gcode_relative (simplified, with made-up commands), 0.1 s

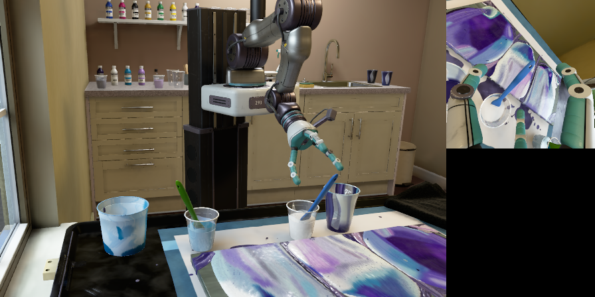R 441 -117 193, 82 -20 -54, -13 -98 16, 111, tips 0 -60 125, 55 32 124, -55 32 124. Camera 1030 -833 455, -78 58 -24, 59 80 2

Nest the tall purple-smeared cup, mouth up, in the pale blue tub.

G91 G1 X-2.0 Y8.9 Z1.1 A-3.5 B4.7 C5.1 S119.3
M100 (thumb) 0.0 -1.3 -0.7
